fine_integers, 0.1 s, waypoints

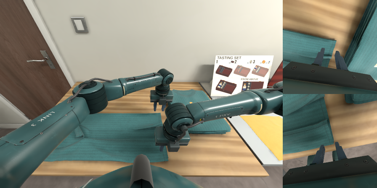R 291 -105 84, -1 -1 -100, 0 -100 1, 34. L 505 -100 85, 0 1 -100, 1 -100 -1, 34. Base. Head 0 40. Camera 114 0 524, 77 0 -64, 0 -100 0
29088,-10458,8422,31354,5,-102,3431,50512,-10006,8507,-31340,-136,-19,3418,0,0,0,17,6991

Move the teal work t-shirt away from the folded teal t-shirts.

29245,-10080,7392,31327,-66,-168,3731,50511,-9861,7479,-31440,-288,47,3719,-10,-101,0,132,6992
